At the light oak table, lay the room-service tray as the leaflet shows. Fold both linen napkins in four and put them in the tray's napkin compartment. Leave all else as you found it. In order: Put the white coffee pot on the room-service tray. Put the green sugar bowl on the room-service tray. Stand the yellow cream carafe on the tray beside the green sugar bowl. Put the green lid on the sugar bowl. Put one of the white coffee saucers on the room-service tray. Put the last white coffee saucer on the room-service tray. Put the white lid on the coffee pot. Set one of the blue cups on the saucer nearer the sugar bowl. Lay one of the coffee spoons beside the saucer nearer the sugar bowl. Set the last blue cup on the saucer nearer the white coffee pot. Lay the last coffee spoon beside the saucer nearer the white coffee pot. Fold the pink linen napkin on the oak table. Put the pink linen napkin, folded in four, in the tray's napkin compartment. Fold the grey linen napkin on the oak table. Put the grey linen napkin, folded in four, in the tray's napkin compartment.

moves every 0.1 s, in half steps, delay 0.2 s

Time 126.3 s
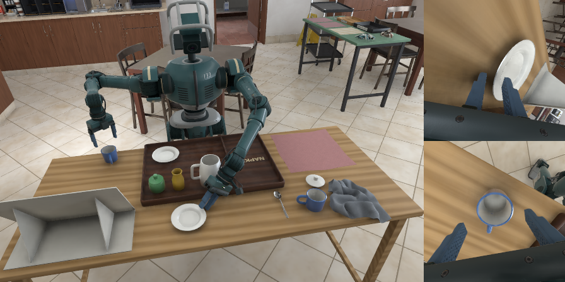C533 R362688537500600500564500576094e338636608 L483710448442571460442429459026e546644533

hold
L497500499
L495500498
L492500495
L491500493
L491500493
L492500495
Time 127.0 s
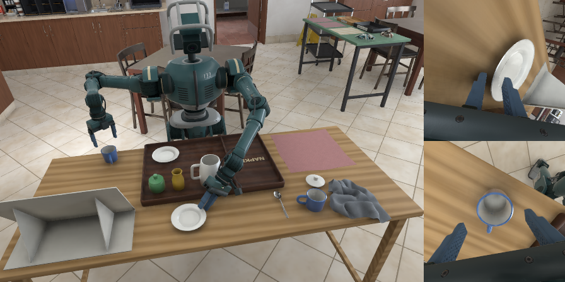C533 R362688537500600500564500576094e338636608 L481710447442571460442429459026e544645533

L492500497
L494500496
L494500496
L495500498
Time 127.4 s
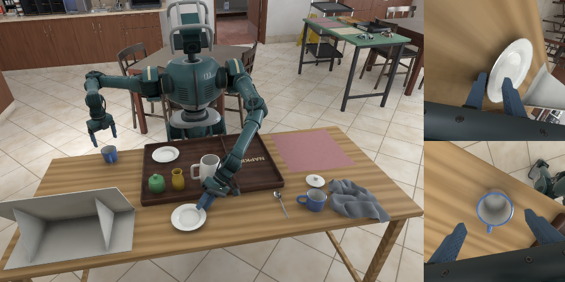C533 R362688537500600500564500576094e338636608 L480710446442571460442429459026e542646532

L497500499
hold
hold
L502500499500500500492
hold
